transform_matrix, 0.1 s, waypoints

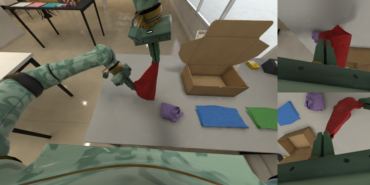R 438 -47 356, -2 -29 -96, 18 94 -29, 3. L 439 52 168, -18 -57 -80, 95 -31 0, 2. Base. Head 3 56. Camera 132 4 577, 56 3 -83, 5 -100 0
right matrix: -0.984 0.180 -0.017 0.438 0.177 0.940 -0.292 -0.047 -0.037 -0.290 -0.956 0.356; gripper: 0.003
left matrix: 0.245 0.952 -0.183 0.439 0.765 -0.306 -0.566 0.052 -0.595 -0.002 -0.803 0.168; gripper: 0.002
base: 0.000 0.000 0.000
head: 0.052 0.980

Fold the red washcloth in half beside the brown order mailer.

right matrix: -0.976 0.218 0.006 0.450 0.210 0.947 -0.244 -0.052 -0.058 -0.237 -0.970 0.352; gripper: 0.000
left matrix: 0.220 0.967 -0.126 0.450 0.845 -0.254 -0.470 0.071 -0.487 -0.003 -0.874 0.185; gripper: 0.000
